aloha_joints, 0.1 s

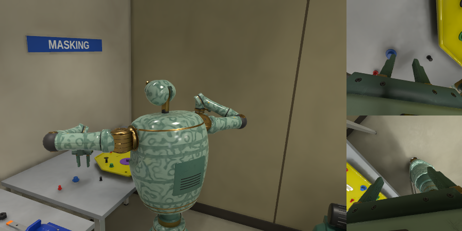R joints 134 100 -105 131 -137 145 -124, 284 -428 242, -1 0 -100, -98 -18 1, 110. L joints 92 58 -95 105 -124 98 -18, 466 300 94, -1 -1 -100, -58 -81 1, 43. Torso joints 335. Base. Camera -987 724 794, 78 -57 -26, -58 -81 3
[1.605, 1.015, -1.657, 1.830, -2.166, 1.708, -0.321, 0.39, 2.344, 1.740, -1.826, 2.288, -2.390, 2.528, -2.159, 1.00, 0.335, 0.000, 0.000, 0.000]

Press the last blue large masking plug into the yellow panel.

[1.584, 1.074, -1.667, 1.776, -2.156, 1.669, -0.414, 0.39, 2.343, 1.740, -1.826, 2.287, -2.390, 2.528, -2.160, 1.00, 0.335, 0.000, 0.000, 0.000]
